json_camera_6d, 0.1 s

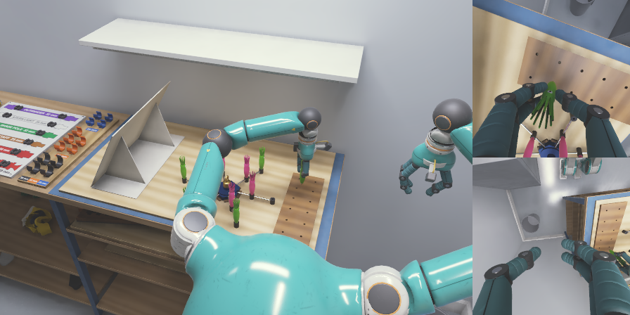R 460 77 969, 5 70 72, -92 -23 30, 31, tips 0 -25 145, 12 24 147, -12 23 147. L 237 50 1364, 3 73 68, -3 68 -73, 9, tips 0 13 144, 12 -14 146, -12 -13 146. Base. Camera 975, 0 -80 -60
{"right": {"position": [0.460, 0.077, 0.969], "rotation": [-0.376, 0.679, -0.631, -0.925, -0.235, 0.299], "gripper": 0.031, "thumb": [0.000, -0.025, 0.145], "index": [0.012, 0.024, 0.147], "middle": [-0.012, 0.023, 0.147]}, "left": {"position": [0.237, 0.050, 1.364], "rotation": [0.999, -0.003, -0.045, -0.031, 0.679, -0.734], "gripper": 0.009, "thumb": [0.000, 0.013, 0.144], "index": [0.012, -0.014, 0.146], "middle": [-0.012, -0.013, 0.146]}, "base": [0.000, 0.000, 0.000]}

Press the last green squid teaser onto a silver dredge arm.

{"right": {"position": [0.460, 0.077, 0.969], "rotation": [-0.376, 0.679, -0.630, -0.925, -0.234, 0.300], "gripper": 0.031, "thumb": [0.000, -0.024, 0.146], "index": [0.012, 0.024, 0.147], "middle": [-0.012, 0.023, 0.147]}, "left": {"position": [0.187, 0.060, 1.338], "rotation": [1.000, -0.012, -0.019, -0.006, 0.666, -0.746], "gripper": 0.000, "thumb": [0.000, -0.022, 0.120], "index": [0.012, 0.016, 0.129], "middle": [-0.012, 0.016, 0.129]}, "base": [0.000, 0.000, 0.000]}
